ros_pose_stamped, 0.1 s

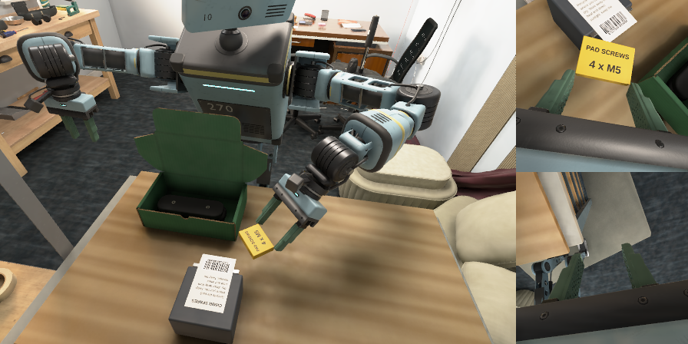R 420 -355 183, 0 -3 -100, 3 -100 3, 50. L 596 218 139, 44 -50 -75, -75 -66 0, 68. Base. Camera 954 248 627, -74 -13 -66, -20 98 3
right_pose: {position: {x: 0.4204, y: -0.3554, z: 0.1831}, orientation: {x: 1.000, y: 0.017, z: 0.000, w: 0.016}}
right_gripper: {position: 0.0504}
left_pose: {position: {x: 0.5964, y: 0.2179, z: 0.1386}, orientation: {x: 0.851, y: -0.386, z: 0.325, w: 0.147}}
left_gripper: {position: 0.0684}
base: {forward: 0.0000, left: 0.0000, turn_left: 0.000}

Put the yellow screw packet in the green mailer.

right_pose: {position: {x: 0.4203, y: -0.3556, z: 0.1830}, orientation: {x: 1.000, y: 0.017, z: 0.000, w: 0.016}}
left_pose: {position: {x: 0.5690, y: 0.1602, z: 0.1393}, orientation: {x: 0.808, y: -0.470, z: 0.306, w: 0.183}}
left_gripper: {position: 0.0646}
